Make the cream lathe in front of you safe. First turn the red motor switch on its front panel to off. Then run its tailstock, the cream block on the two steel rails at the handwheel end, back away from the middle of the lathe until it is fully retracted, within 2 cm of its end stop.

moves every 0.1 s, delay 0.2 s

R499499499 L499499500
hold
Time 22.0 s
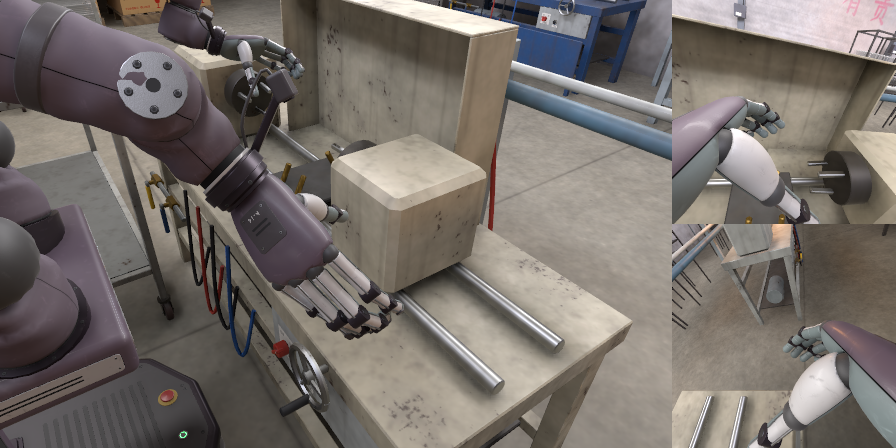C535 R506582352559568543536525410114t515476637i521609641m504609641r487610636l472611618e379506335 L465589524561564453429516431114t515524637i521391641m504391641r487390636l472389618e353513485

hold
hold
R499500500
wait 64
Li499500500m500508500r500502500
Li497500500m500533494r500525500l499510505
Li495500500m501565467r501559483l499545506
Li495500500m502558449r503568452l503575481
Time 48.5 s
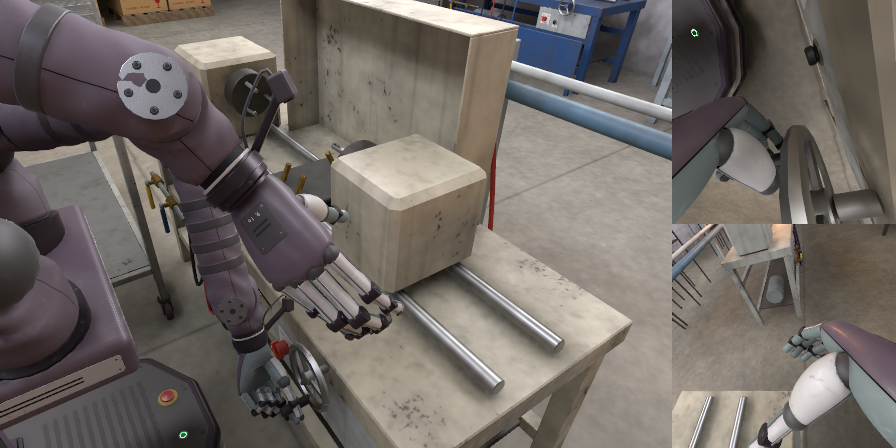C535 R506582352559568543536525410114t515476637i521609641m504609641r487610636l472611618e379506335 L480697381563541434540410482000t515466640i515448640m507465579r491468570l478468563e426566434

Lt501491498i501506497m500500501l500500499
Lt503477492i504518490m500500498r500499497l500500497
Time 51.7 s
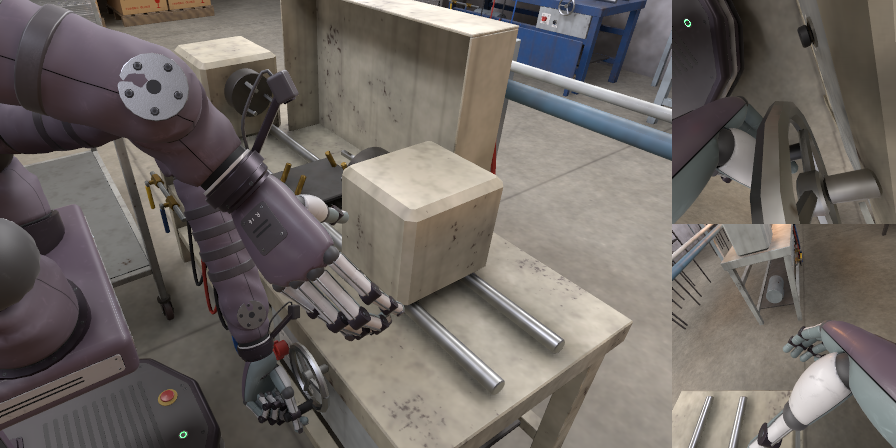C535 R506582352559568543536525410114t515476637i521609641m504609641r487610636l472611618e379506335 L484696374562541433540410482000t508453634i518468632m507460566r491464557l477464552e425568427

L496433510i505521485e476444501
L484442528e478446518
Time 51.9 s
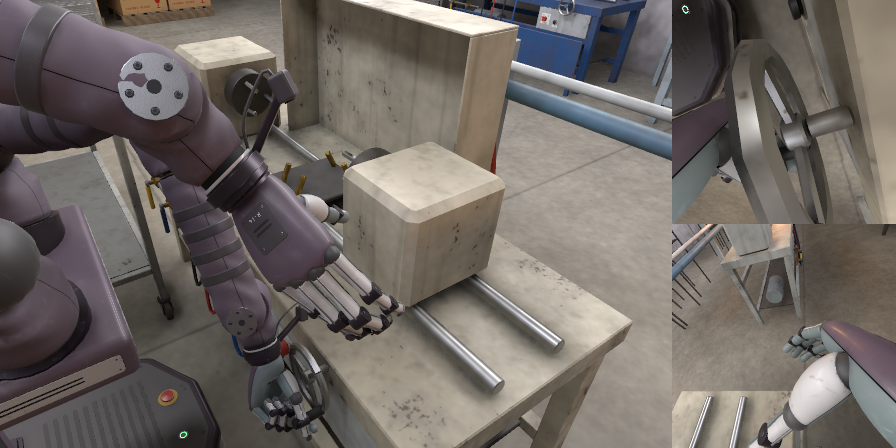C535 R506582352559568543536525410114t515476637i521609641m504609641r487610636l472611618e379506335 L488688367562541433540410482000t508452634i518467633m507460566r491464557l477464552e422563420

R499499501 L475455543e481453533
L469474552e487465543
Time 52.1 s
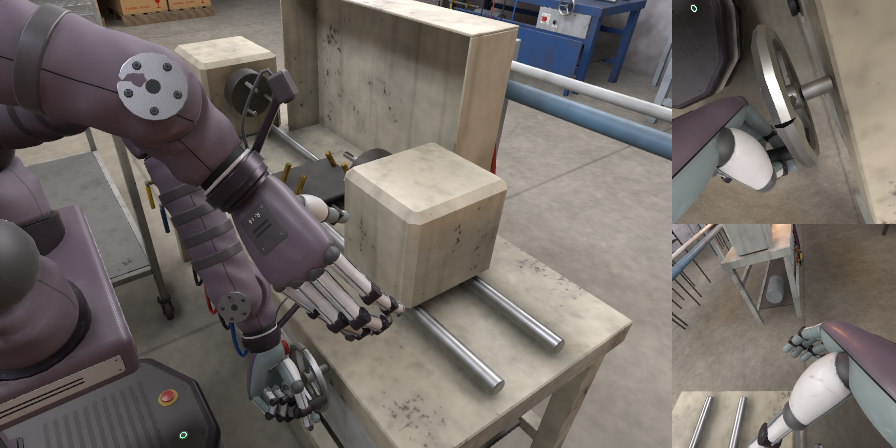C535 R506582352559568543536525410114t515476637i521609641m504609641r487610636l472611618e379506335 L488677367563541434540410483000t508452634i518467633m507460565r491464557l477464552e418553420

L466493557e495481550
L468514555t513475488i505521484e504499551
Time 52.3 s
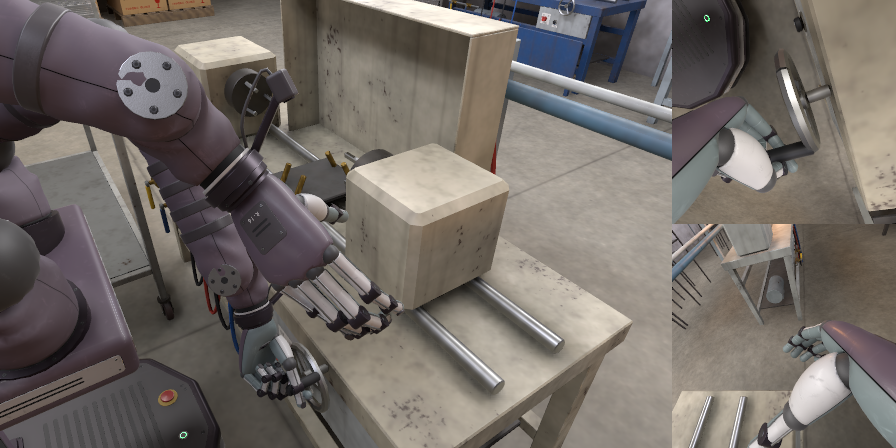C535 R506582352559568543536525410114t515476637i521609641m504609641r487610636l472611618e379506335 L484669372563541434540410482000t508452634i518467633m507460565r491464557l477464552e415545425

L472532549e513518547
L479548538t511474486i505521484e520535537
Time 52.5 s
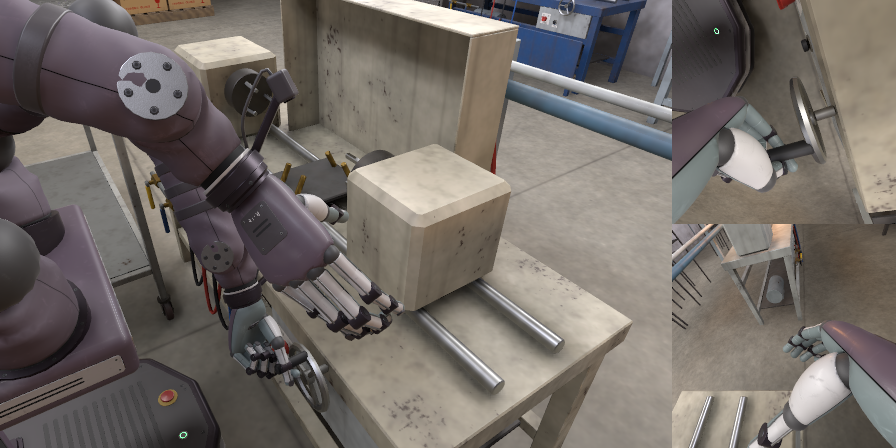C535 R506582352559568543536525410114t515476637i521609641m504609641r487610636l472611618e379506335 L479667381563541434540410483000t508451634i518466633m507460565r491464557l477464552e414541433

L487560525e525549522
L498563507i504520485e525554503
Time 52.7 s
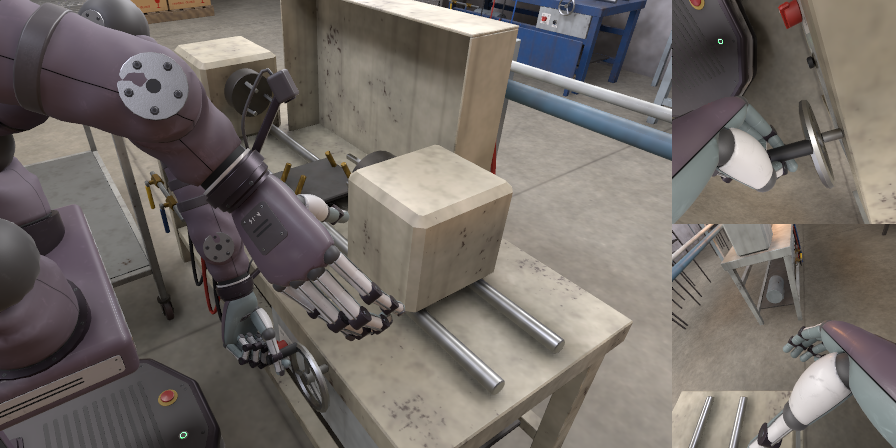C535 R506581352559568543536525410114t515476637i521609641m504609641r487610636l472611618e379506335 L475671387563540434539410483000t508452635i518466633m507460566r491464557l477464552e416543441

L510562489e523555482
R499500500 L520552473i504519487e517549464
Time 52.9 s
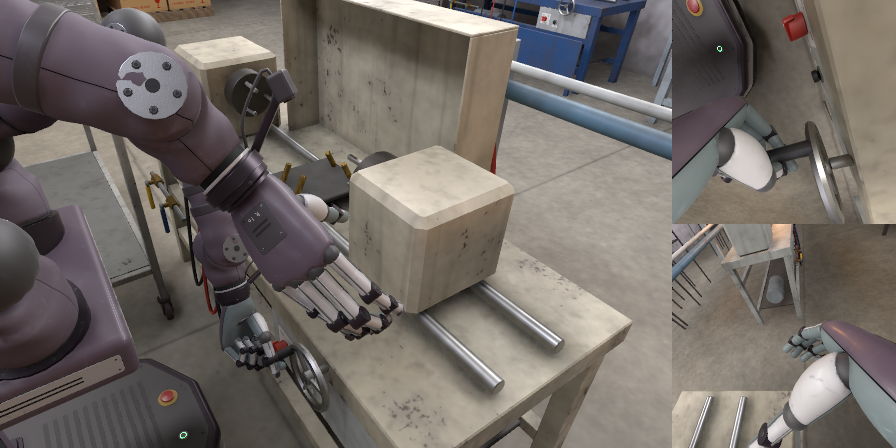C535 R506581352559568543536525410114t515476637i521609641m504609641r487610636l472611618e379506335 L473677391563540434539410483000t507452634i518467633m507460566r491464557l477464552e420550446

L529536460i504517488e509536448
L534515452e501521439
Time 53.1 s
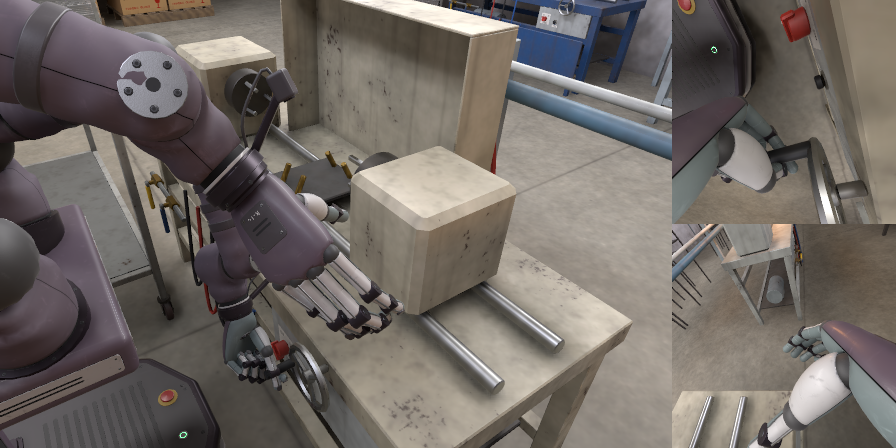C535 R506581352559568543536525410114t515476637i521609641m504609641r487610636l472611618e379506335 L473689390563541434540410483000t507453634i518469631m507460565r491464557l477464552e424559445

R499499500 L537493449t512470485e493505436
L534471453e486487442
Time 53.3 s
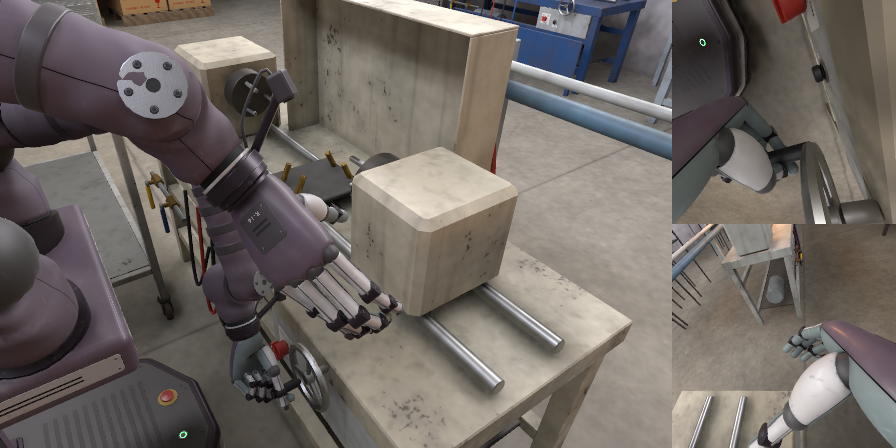C535 R506582352559568543536525410114t515476637i521609641m504609641r487610636l472611618e379506335 L477696385563541434540410482000t507454635i518470631m507460565r491464557l477464552e426566439

L529451462e481471453
L518438478t511473486i504519485e478458469
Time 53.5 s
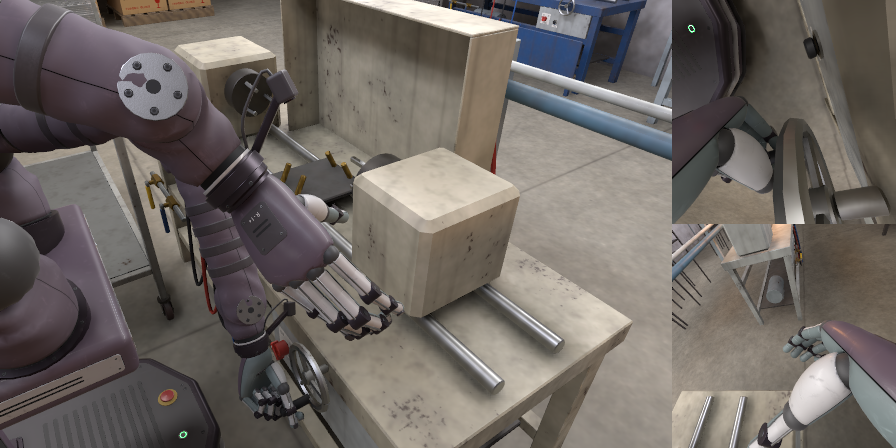C535 R506582352559568543536525410114t515476637i521609641m504609641r487610636l472611618e379506335 L482697377562541434540410482000t508453634i518469632m507460565r491464557l477464552e426568430

L506431497t511476487i505522483e476447487
L493435518e477444506
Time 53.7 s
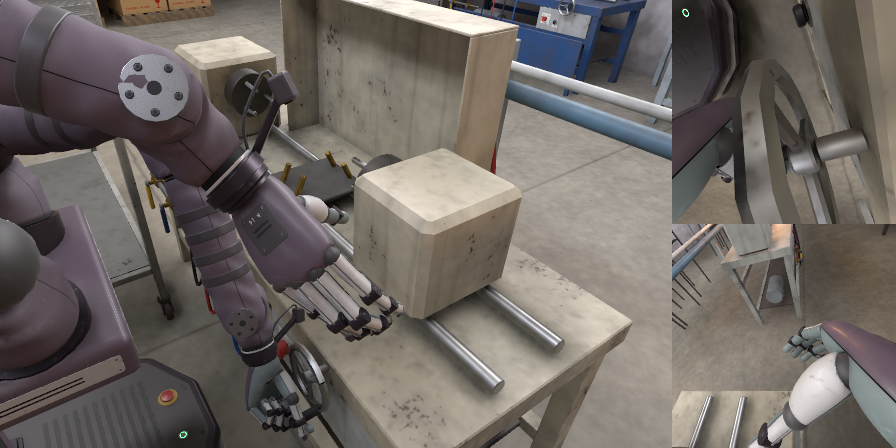C535 R506582352559568543536525410114t515476637i521609641m504609641r487610636l472611618e379506335 L486691369563541433540410483000t508451634i518466633m507459566r491464557l477464552e423565422

L482444535e479447523
R499499501 L474461548i504520485e483456537
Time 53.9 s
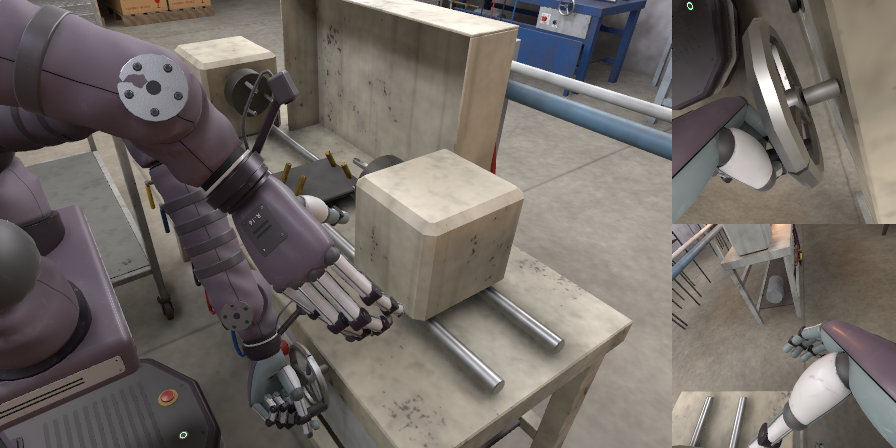C535 R506582352559568543536525410114t515476637i521609641m504609641r487610636l472611618e379506335 L488680366563540433540410483000t508451634i518467633m507460566r491464557l477464552e420557419

L469480556t511476488e489470547
L468501558e498487552
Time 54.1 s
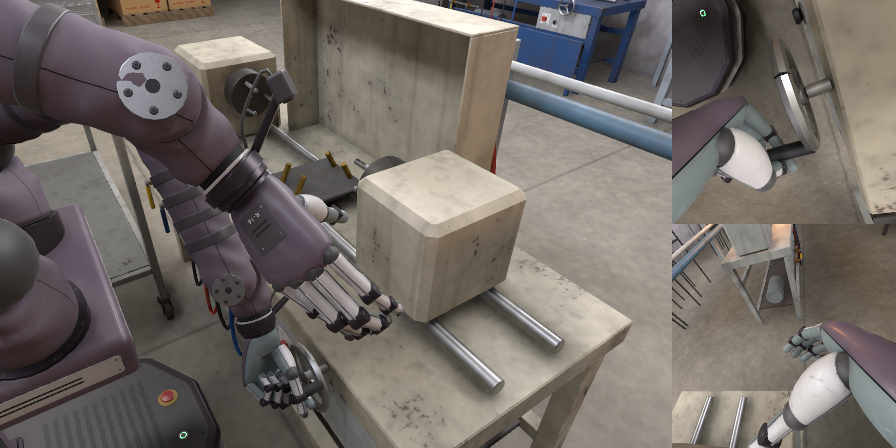C535 R506582352559568543536525410114t515476637i521609641m504609641r487610636l472611618e379506335 L486671370563541434540410483000t508451634i518467633m507460565r491464557l477464552e416547422

L470520555e507506552
L475538547t511476488e516524546
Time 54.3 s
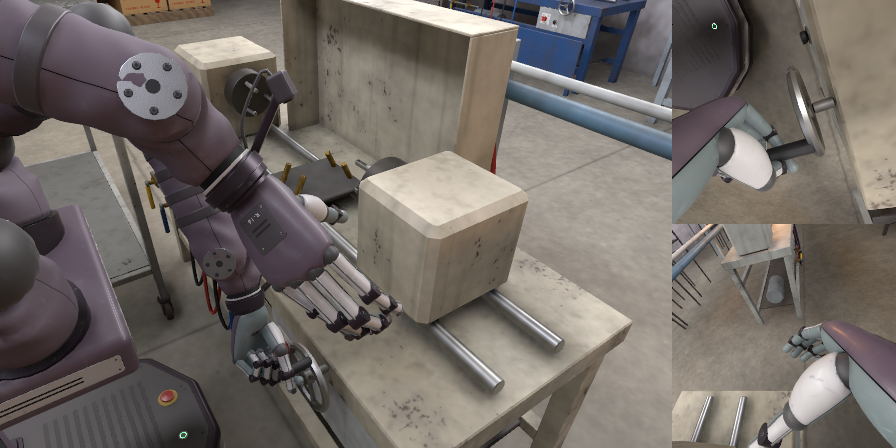C535 R506582352559568543536525410114t515476637i521609641m504609641r487610636l472611618e379506335 L481667377563541434540410483000t508450633i518467633m507460565r491464557l477464552e414542430

L482552536e522539536
L492561520t511475487e525551517
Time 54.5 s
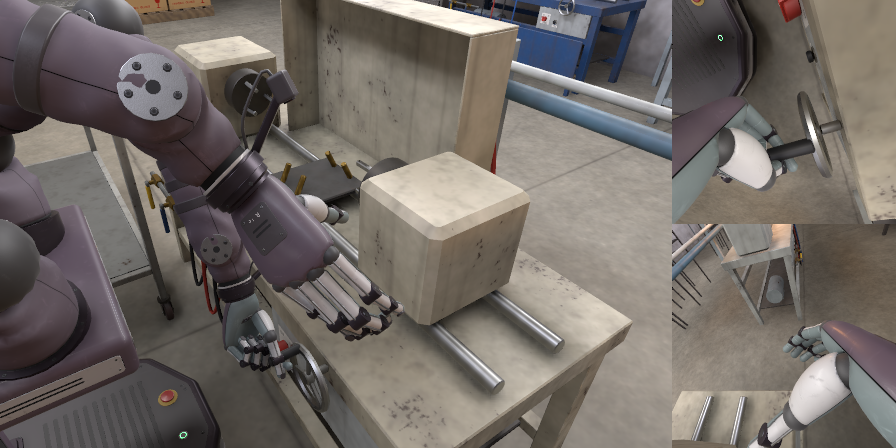C535 R506582352559568543536525410114t515476637i521609641m504609641r487610636l472611618e379506335 L476669385563540434540410483000t508450633i518466633m507460566r491464557l477464552e415542438

L503564503e525556497
L514558485
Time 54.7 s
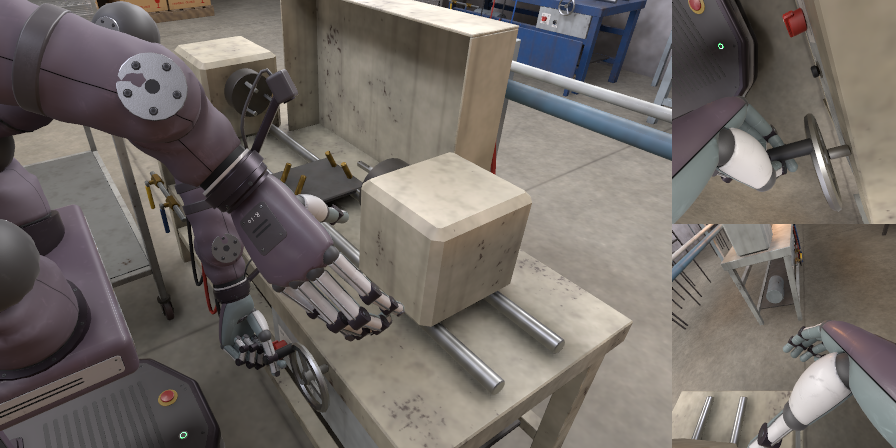C535 R506582352559568543536525410114t515476637i521609641m504609641r487610636l472611618e379506335 L473676390563540434539410483000t507451634i518467633m507460566r491464557l477464552e419547445

L524546470t512473486i504518487
L531528458t512471485i503516488
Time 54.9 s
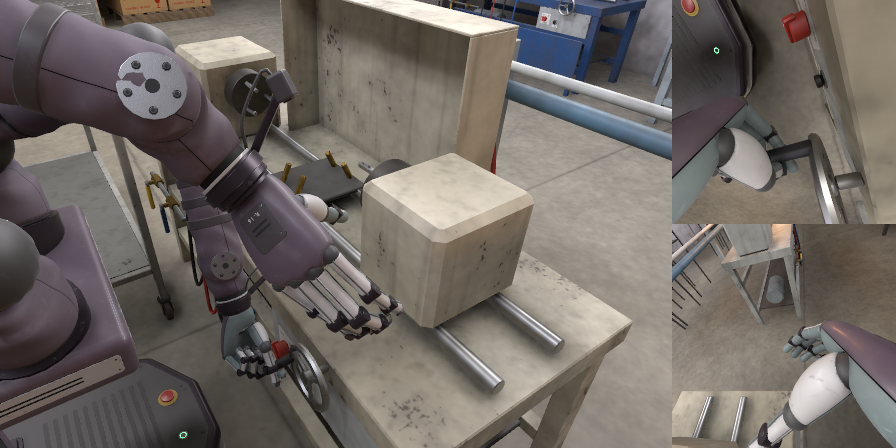C535 R506582352559568543536525410114t515476637i521609641m504609641r487610636l472611618e379506335 L472686391563541434540410482000t507452634i518469632m507460565r491464557l477464552e423556446

L536508451i503515489
R499499501 L537486451
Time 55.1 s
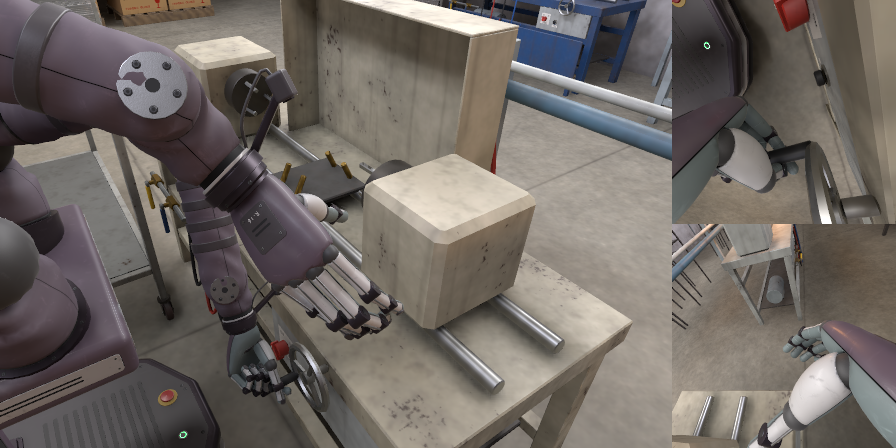C535 R506582352559568543536525410114t515476637i521609641m504609641r487610636l472611618e379506335 L475694387563541434540410482000t507454635i519471631m507460565r491464557l477464552e425563441

L534464456
L527446468t511474487i504517487
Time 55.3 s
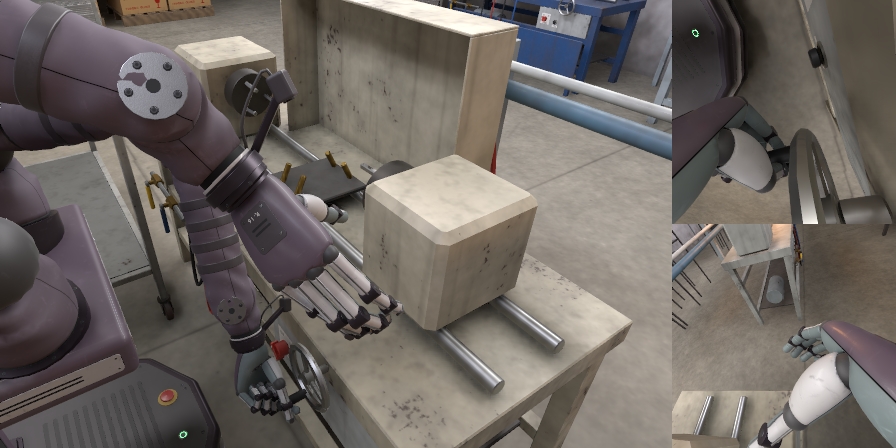C535 R506582352559568543536525410114t515476637i521609641m504609641r487610636l472611618e379506335 L480697379563541434540410482000t508453634i518470631m507460565r491464557l477464552e426567433

L516433484i504521484
R498498501 L502431506
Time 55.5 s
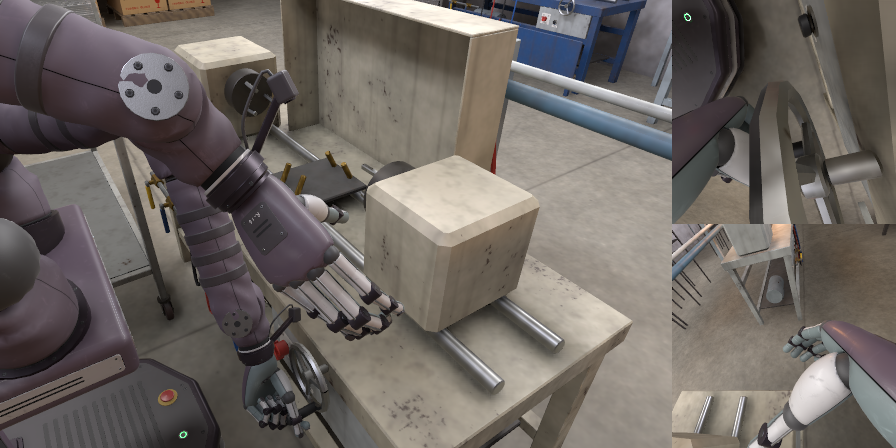C535 R506582352559568543536525410114t515476637i521609641m504609641r487610636l472611618e379506335 L485694371563541434540410482000t508450633i518467633m507459566r491464557l477464552e424566424

L489438527i504521485
R499499501 L481454539
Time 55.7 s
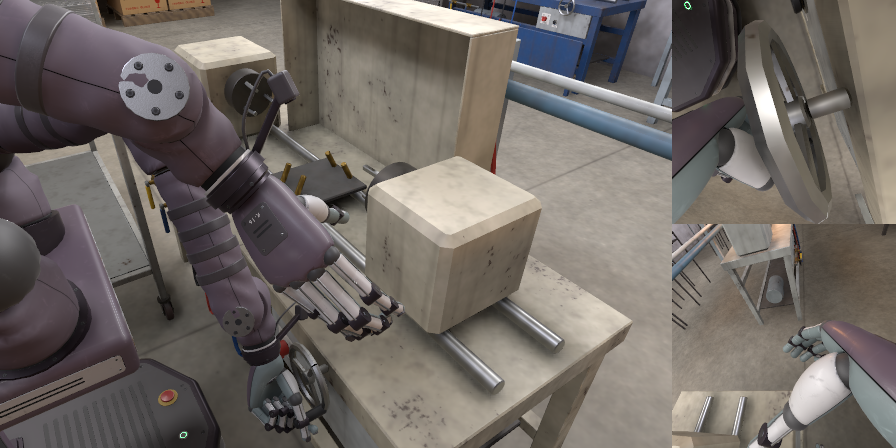C535 R506582352559568543536525410114t515476637i521609641m504609641r487610636l472611618e379506335 L488684366563540434540410483000t508449633i518466633m507460566r491464557l477464552e421560419

L479472543
L483486537
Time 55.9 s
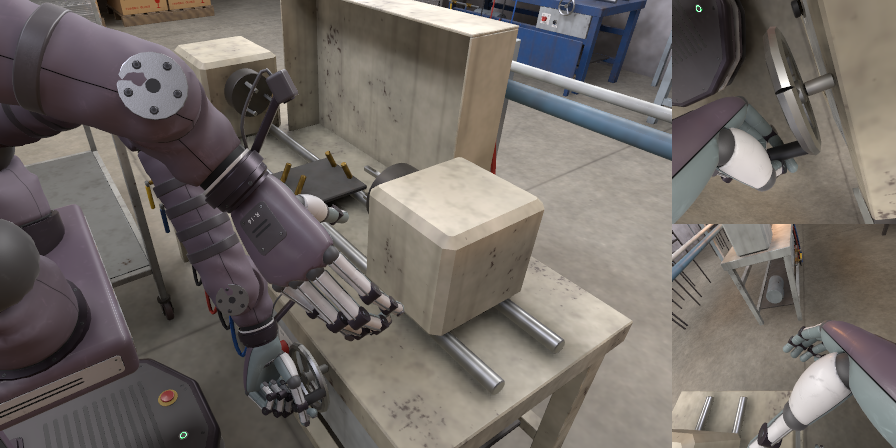C535 R506582352559568543536525410114t515476637i521609641m504609641r487610636l472611618e379506335 L487673367563540434540410483000t508449633i518467633m507460565r491464557l477464552e417550420

L489495527
L495499518
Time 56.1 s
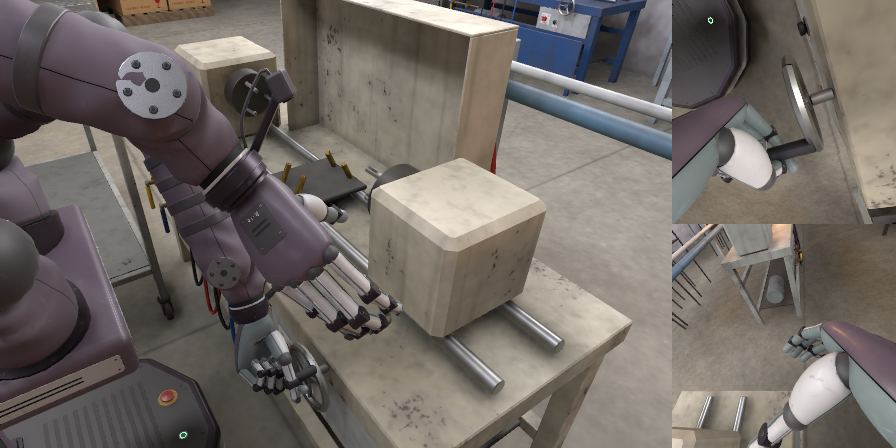C535 R506582352559568543536525410114t515476637i521609641m504609641r487610636l472611618e379506335 L483668373563541434540410483000t508449633i518467633m507460565r491464557l477464552e415544425

hold
hold
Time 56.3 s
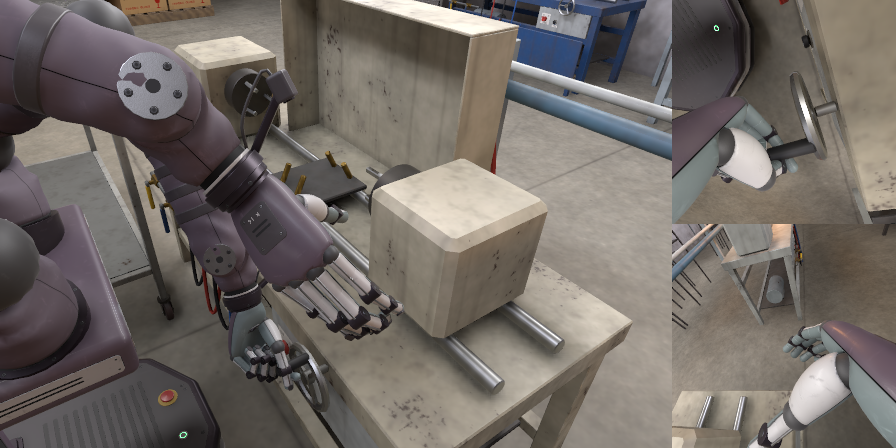C535 R506582352559568543536525410114t515476637i521609641m504609641r487610636l472611618e379506335 L480667377563541434540410483000t508449633i518467633m507460565r491464557l477464552e414541429

hold
L501502510t508482491i503516489m500502500
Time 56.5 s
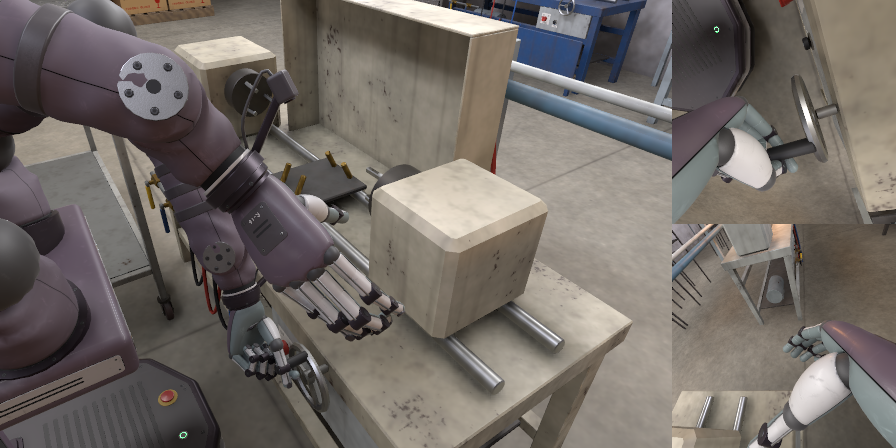C535 R506582352559568543536525410114t515476637i521609641m504609641r487610636l472611618e379506335 L480667378563540434540410483000t508449633i518467633m507460565r491464557l477464552e414541430

Lt503494498i501506497m500501500
L501501510t500501500i500499500m500500501
L500500511t501502500i500497500
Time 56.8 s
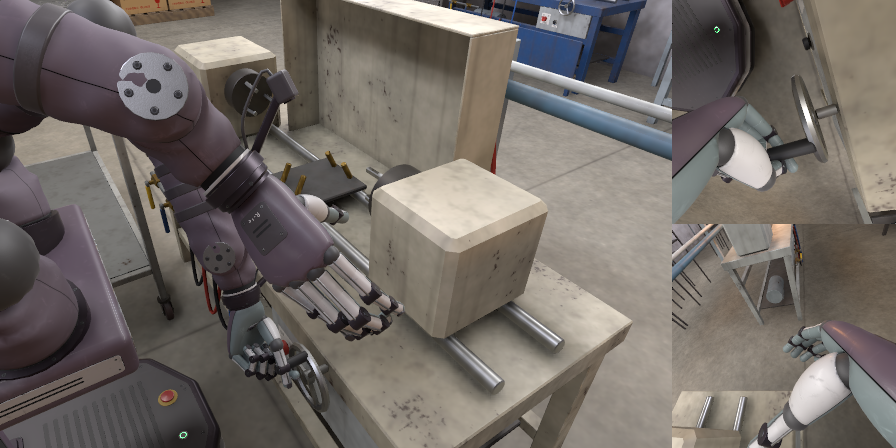C535 R506582352559568543536525410114t515476637i521609641m504609641r487610636l472611618e379506335 L480667378563541434540410483000t508450633i518467633m507460565r491464557l477464552e414541430

L499499510t502503500i500496500
R499499501 L496498509t505503501i500495502m500501502r500501503l500501502
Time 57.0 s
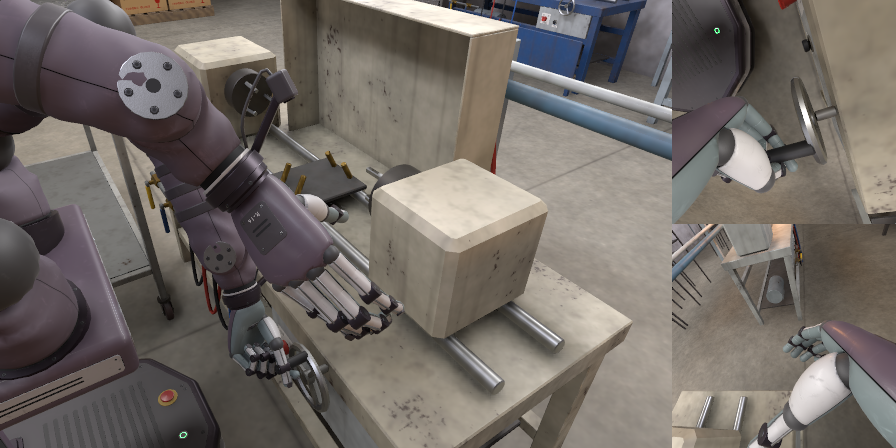C535 R506582352559568543536525410114t515476637i521609641m504609641r487610636l472611618e379506335 L480667379564541435540410483000t505453634i518465634m507460566r491464557l477464552e414541430

L491498506t506511503i499486504r500502505l501502504
L484497502t509515504i498482505m500504506r500502506l500502505
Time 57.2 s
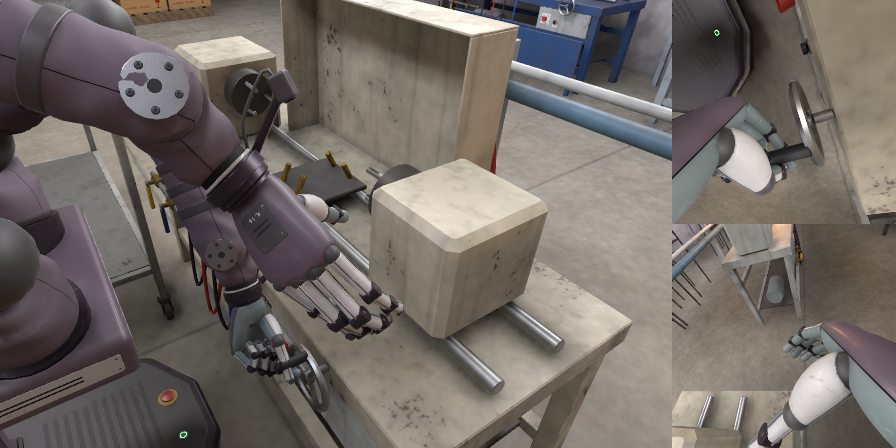C535 R506582352559568543536525410114t515476637i521609641m504609641r487610636l472611618e379506335 L481667380564541435540410482000t505456635i518462634m507460566r491464558l477464552e414541430

L475498494t509528503i497471504m500502506r500502507l500501506
L468498487t506513502i498490503m500503509r500502506l500502505
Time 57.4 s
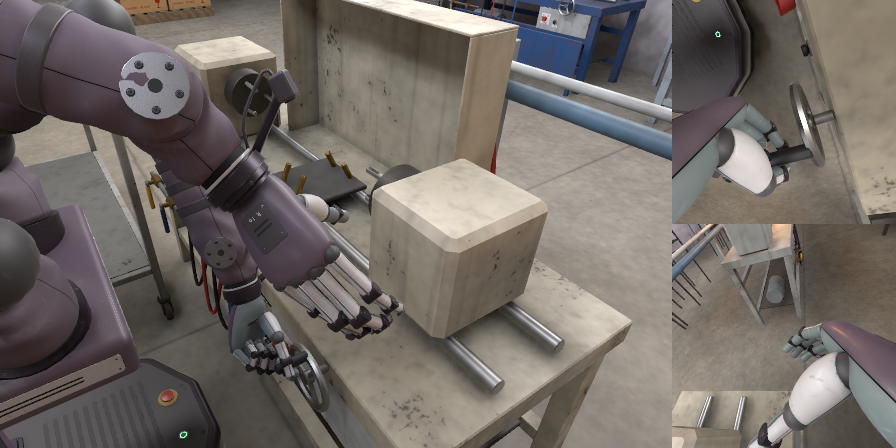C535 R506582352559568543536525410114t515476637i521609641m504609641r487610636l472611618e379506335 L480666381563541435540410482000t508463637i517455637m507461568r491466561l477466555e414541431

L461496486t501513501i499488501m500501506r500501505l501502504
L456492492t500507500i500493500m500501505
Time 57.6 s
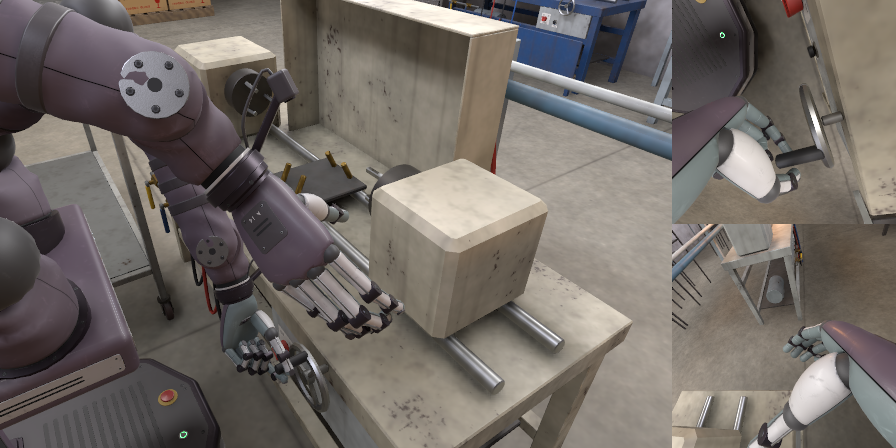C535 R506582352559568543536525410114t515476637i521609641m504609641r487610636l472611618e379506335 L475666380563541435540410482014t515479639i515436640m507463573r491467566l477467559e413539431

L453488503t499507500i500491500l500500502
L454485510t500503500i500497500
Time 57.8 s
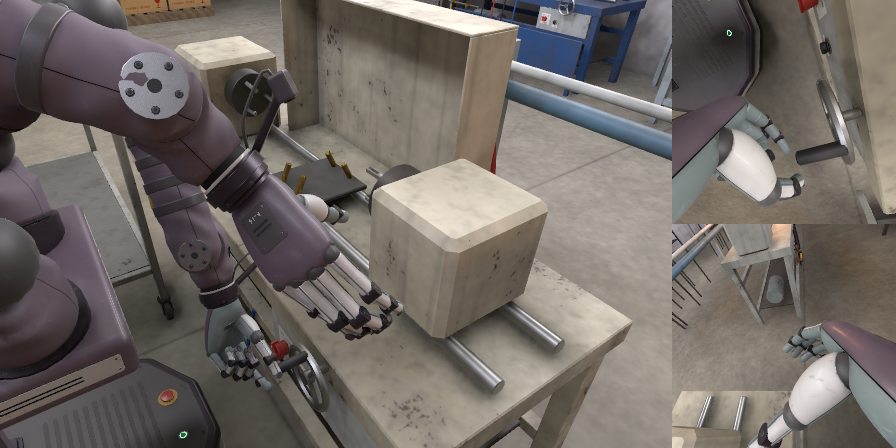C535 R506582352559568543536525410114t515476637i521609641m504609641r487610636l472611618e379506335 L469665377563541435540410482020t515484640i515433641m507465578r491468569l478468561e411537430

L462487513t500503500i500497500
L473490511
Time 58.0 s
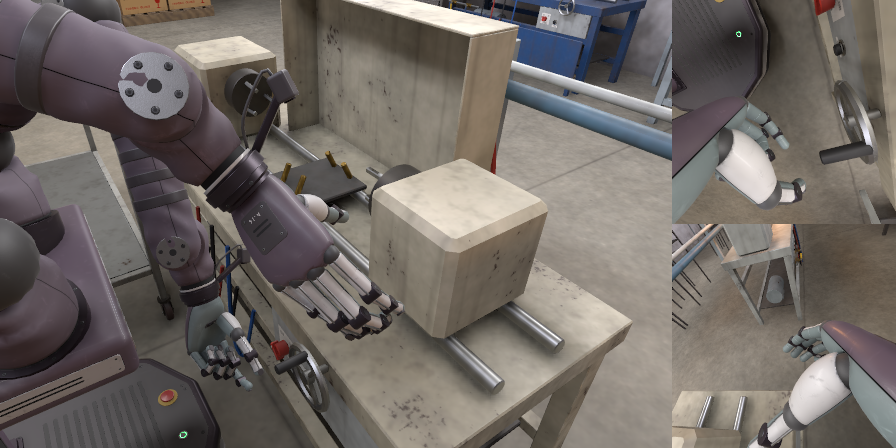C535 R506582352559568543536525410114t515476637i521609641m504609641r487610636l472611618e379506335 L461663378563541435540410482027t515488639i515428640m507465579r491468570l478468562e409534432

R499499500 L484494507
hold
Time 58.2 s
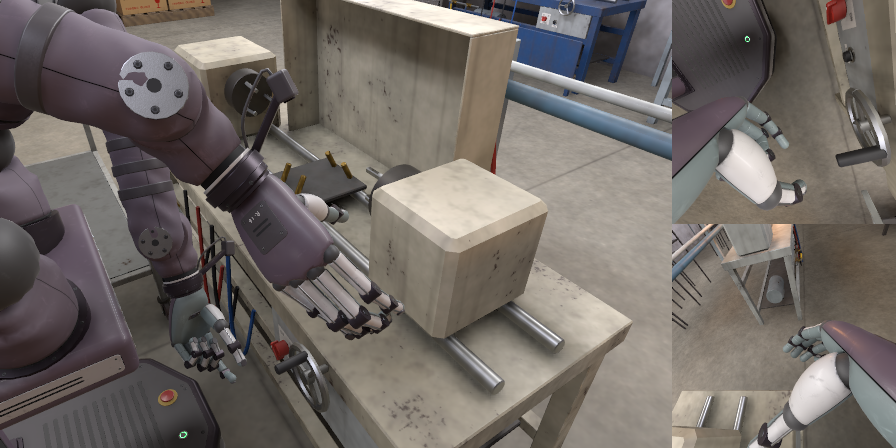C535 R506582352559568543536525410114t515476637i521609641m504609641r487610636l472611618e379506335 L455661380563541435540410482029t515490640i515426640m507465580r491468570l478468563e407531436

hold
hold
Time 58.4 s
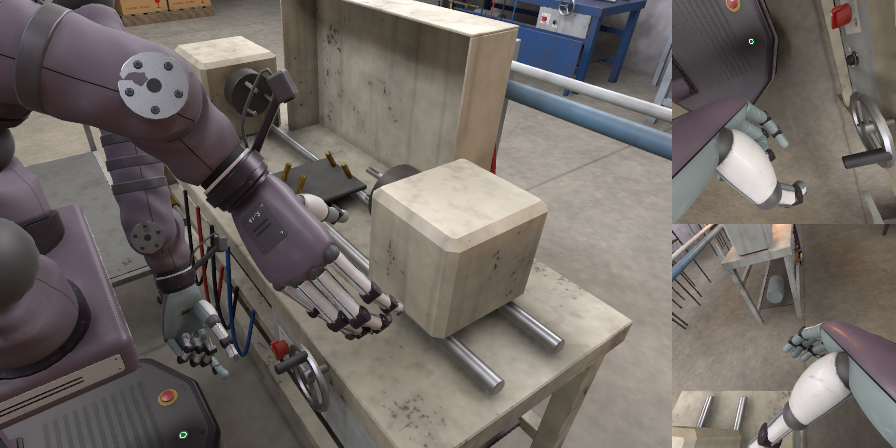C535 R506582352559568543536525410114t515476637i521609641m504609641r487610636l472611618e379506335 L453660381563541435540410482030t515490639i515426640m507465580r491468570l478468563e406530438

hold
hold
